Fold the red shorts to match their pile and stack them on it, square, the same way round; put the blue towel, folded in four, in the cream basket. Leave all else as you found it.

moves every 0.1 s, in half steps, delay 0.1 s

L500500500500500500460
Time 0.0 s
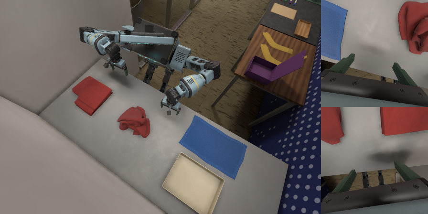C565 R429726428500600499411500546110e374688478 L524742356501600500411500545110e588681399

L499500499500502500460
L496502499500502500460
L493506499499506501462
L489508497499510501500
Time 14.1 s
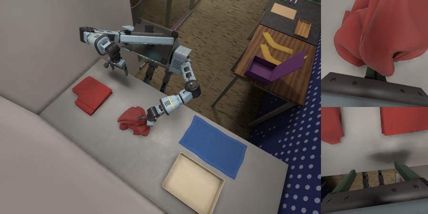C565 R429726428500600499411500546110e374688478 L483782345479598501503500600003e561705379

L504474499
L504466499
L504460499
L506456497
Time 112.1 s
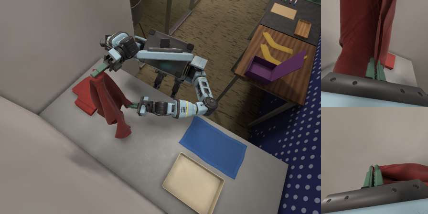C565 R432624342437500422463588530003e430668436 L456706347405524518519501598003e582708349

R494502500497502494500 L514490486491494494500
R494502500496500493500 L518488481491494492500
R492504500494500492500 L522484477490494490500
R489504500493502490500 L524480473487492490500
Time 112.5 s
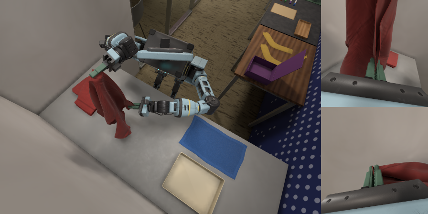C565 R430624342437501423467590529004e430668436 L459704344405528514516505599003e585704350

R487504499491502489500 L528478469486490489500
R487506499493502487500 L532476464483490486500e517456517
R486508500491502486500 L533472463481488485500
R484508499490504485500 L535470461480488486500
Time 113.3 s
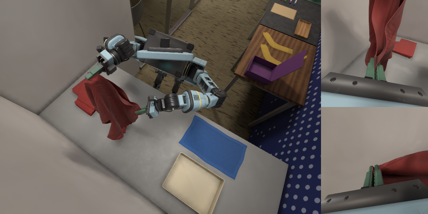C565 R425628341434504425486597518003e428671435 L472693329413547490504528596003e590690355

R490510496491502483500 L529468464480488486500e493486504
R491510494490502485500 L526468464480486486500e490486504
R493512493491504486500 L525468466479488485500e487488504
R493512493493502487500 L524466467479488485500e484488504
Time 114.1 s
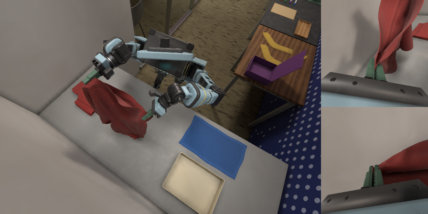C565 R421633338434511426505599510003e428674432 L483679314428558461499556583003e585686357

R496514490506500497500 L518464470474494489500e483496500
R496514490506500497500 L518464470474494489500e483496500
R497514492506500497500 L518462470476492488500e482496502
R497516492507500496500 L517462472476492488500e483494503
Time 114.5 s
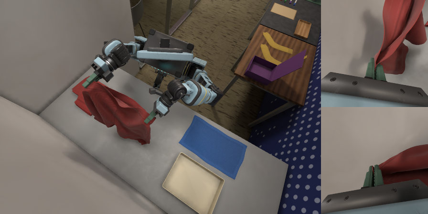C565 R420636336434515427507599514003e429674431 L488671307436555447501570572003e582685357

R494518492507500496500 L515464470474494489500e487492504
R494518492506500497500 L514462472474494489500e484492504
R497518492506500497500 L514462472474492489500e483494503
R497520492506500497500 L512462473474492489500e484490504
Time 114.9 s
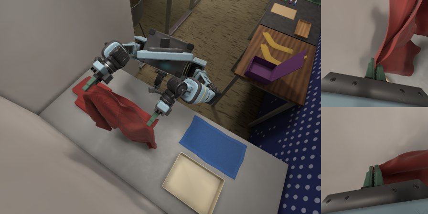C565 R419640334434521427510598519003e429675430 L491664301443551435505581559003e578684358

R497518492506500497500 L511464477477494489500e484492504
R496516493506500497500 L510464479477494489500e483496503
R497514494506500497500 L508470480479494490500e484496502
R497514494 L505472483482494493500
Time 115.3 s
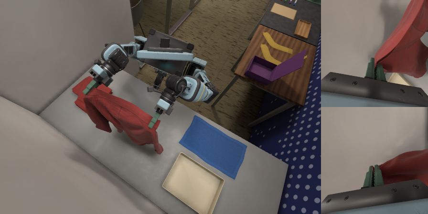C565 R418644332435525428512597523003e430676428 L493656296451543424510589544003e574682358

R498512493503500497500 L504474487484496493500
R497510494503500497500 L504480490487498493500
R499508496504500499500 L503484491490498496500
R500506497 L501488493491498497500
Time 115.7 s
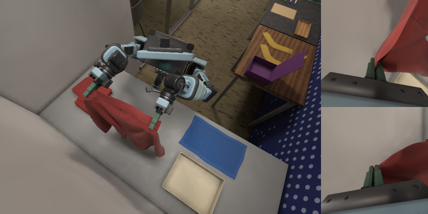C565 R418647331435528429513596526003e431677427 L494651293456537418514593534003e572681359

R500504500 L501490496494498497500
R497504500 L501492496496498499500
hold
R500500500 L500498500
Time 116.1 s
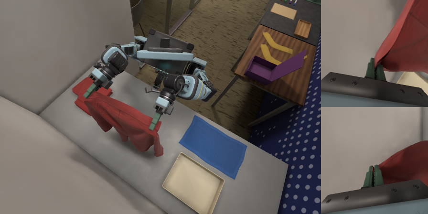C565 R418648330435529430513595527003e431677427 L495649291457534416515594531003e571680360

hold
hold
hold
hold
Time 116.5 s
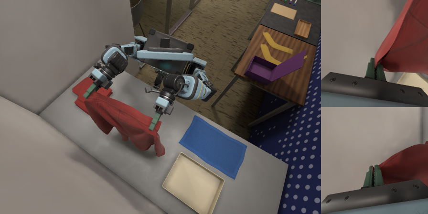C565 R418648330435529430513595527003e431677427 L495648291457534416515594530003e571680360

hold
hold
hold
hold
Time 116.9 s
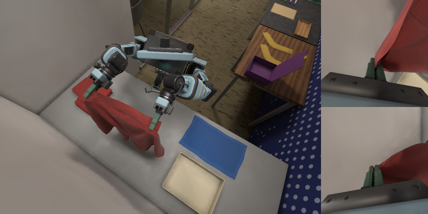C565 R418648330435529430513595527003e431677427 L495648291457534416515594531003e571680360

hold
hold
hold
hold
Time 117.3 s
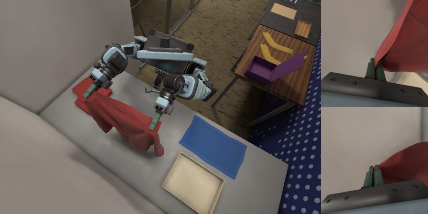C565 R418648330435529430513595527003e431677427 L495648291457534416515594531003e571680360

hold
hold
hold
hold
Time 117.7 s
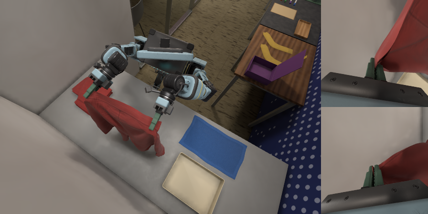C565 R418648330435529430513595527003e431677427 L495648291457534416515594531003e571680360

hold
hold
hold
hold
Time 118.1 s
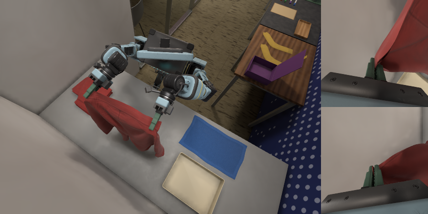C565 R418648330435529430513595527003e431677427 L495648291457534416515594531003e571680360

hold
hold
hold
hold
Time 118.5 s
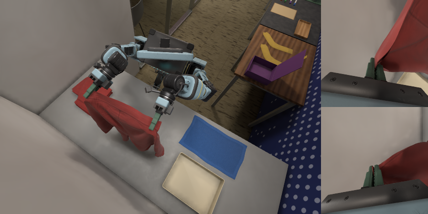C565 R418648330435529430513595527003e431677427 L495648291457534416515594531003e571680360

hold
hold
hold
hold
hold
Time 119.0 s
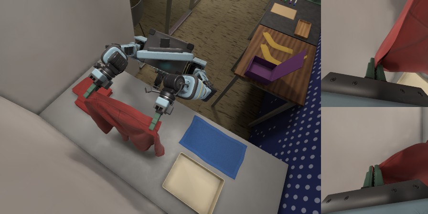C565 R418648330435529430513595527003e431677427 L495648291457534416515594531003e571680360

hold
hold
hold
hold
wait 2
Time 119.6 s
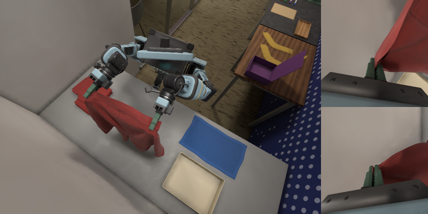C565 R418648330435529430513595527003e431677427 L495648291457534416515594531003e571680360

hold
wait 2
R499502496499498499500 L499500496497500500500
R494504489497496500500 L494502489494500500500
R488506478493494502500 L490506476492500503500
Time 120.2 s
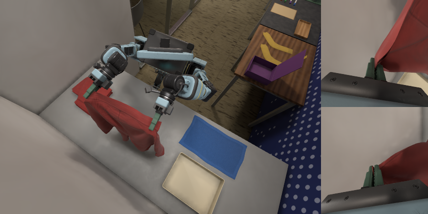C565 R417648330436529429514595527003e431678427 L494648291457533416515594530003e571680360

R484508468489490503500 L484508468489500506500
R481510459487488504500 L481510459486500509500
R480512458487486504500 L480510458485500507500
R480512458487486504500 L480510458485500507500
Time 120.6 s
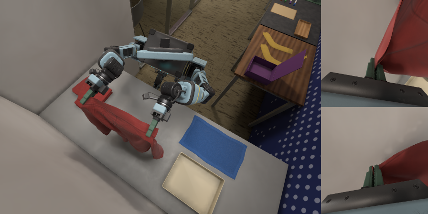C565 R414650322441522422509597520003e428681426 L491650283456524413511597522003e570683358

R478512459486486503500 L478510459485500507500
R480510461486486503500 L480510458485500507500
R481510459486486503500 L481510459485500507500
R483510461487488504500 L483510461485500507500
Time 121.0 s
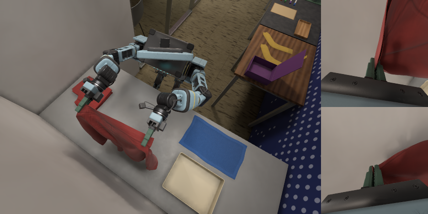C565 R409653313449513415505599512003e425686424 L487653274455513412506599511003e566688356

R484510465487490504500 L484508465487500507500
R488508475492492503500 L490506473492500506500
R491504486493494502500 L496504484494498503500
R499504499497498500500 L500506497
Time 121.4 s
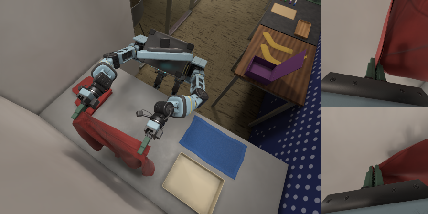C565 R406655306454505411502600505003e425690422 L483655267455504411502600504003e562692355

R502512510501502499500 L504510507501500499500
R507522521508504497500 L512522517506500497500
R513534530513506496500 L517534528510500496500
R519548541515508493500 L522548538515500493500
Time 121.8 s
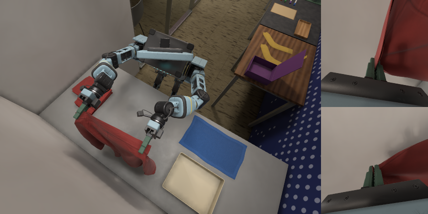C565 R407659309453508412504600508003e422692423 L485659270455507411504600506003e565693354

R522560549520508491500 L526558545518500490500
R523568556521510490500 L528568552521500490500
R525574558524510490500e470518516 L529574556522500488500
R526576559524508490500 L530576558524500487500e548512497
